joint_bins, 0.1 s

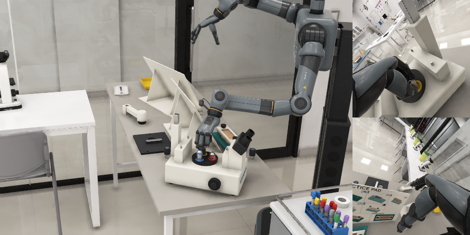R joints 97 38 -66 87 -113 87 -111, 563 67 493, 0 0 -100, 100 0 0, 96, tips 17 -13 122, 29 106 123, 6 107 125, -18 107 121. L joints 1 29 2 91 -5 -80 71, 498 521 147, 0 -1 -100, -35 -93 1, 16, tips 18 -30 123, 25 -63 124, 6 -63 124, -13 -40 65. Torso joints 845. Base. Camera 279 2343 1059, 17 -90 -39, -98 -19 2

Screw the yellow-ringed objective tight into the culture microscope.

128 128 128 128 128 128 128 255 128 128 128 128 128 128 128 128 128 128 128 128 117 143 127 135 157 151 93 2 129 126 128 128 128 128 128 128 128 128 128 127 128 128 128 128
